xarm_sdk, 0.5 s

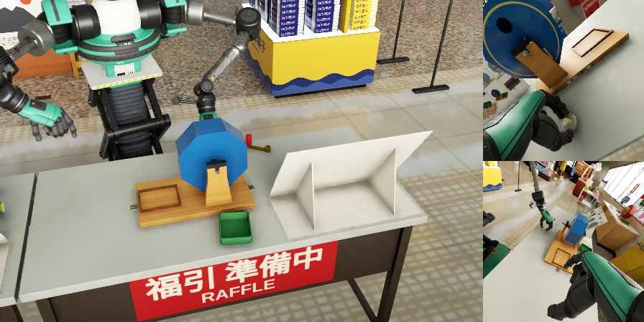R 563 -322 263, -17 6 -98, 29 96 0, 54, tips 15 0 124, 15 94 125, 6 43 74, -10 41 66, -21 39 60. L 494 148 25, 1 0 -100, -98 21 -1, 28, tips 15 -26 124, 23 -68 125, 6 -68 125, -10 -40 66, -21 -39 60. Base. Camera 1804 -356 951, -74 36 -57, 44 90 -1
right.set_servo_cartesian([562.9, -321.6, 263.5, 179.8, -10.3, 162.9])
right.set_gripper_position(476)
right.move_thumb(15.3, -0.3, 124.3)
right.move_index(15.3, 93.8, 125.4)
right.move_middle(6.3, 43.4, 73.8)
right.move_ring(-10.3, 40.8, 65.6)
right.move_little(-21.1, 38.8, 59.5)
left.set_servo_cartesian([494.1, 148.1, 25.4, -179.4, -0.1, -102.3])
left.set_gripper_position(244)
left.move_thumb(15.0, -25.6, 124.0)
left.move_index(23.4, -68.2, 125.0)
left.move_middle(6.1, -68.2, 125.4)
left.move_ring(-9.8, -40.5, 66.3)
left.move_little(-21.4, -39.4, 59.6)
base.move(0.0, 0.0, 0.0)

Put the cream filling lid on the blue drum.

right.set_servo_cartesian([563.0, -321.6, 263.5, 179.7, -10.3, 162.9])
right.set_gripper_position(478)
right.move_thumb(15.5, -0.3, 124.3)
right.move_index(15.4, 94.3, 125.4)
right.move_middle(6.3, 43.2, 73.8)
right.move_ring(-10.3, 40.6, 65.3)
right.move_little(-20.7, 38.5, 59.0)
left.set_servo_cartesian([495.0, 147.5, 27.4, -179.4, -0.1, -102.3])
left.set_gripper_position(116)
left.move_thumb(15.1, -31.6, 124.0)
left.move_index(23.4, -61.1, 125.0)
left.move_middle(6.1, -58.2, 125.4)
left.move_ring(-9.8, -40.6, 66.1)
left.move_little(-21.2, -39.4, 59.7)
base.move(-0.2, -0.2, 0.0)
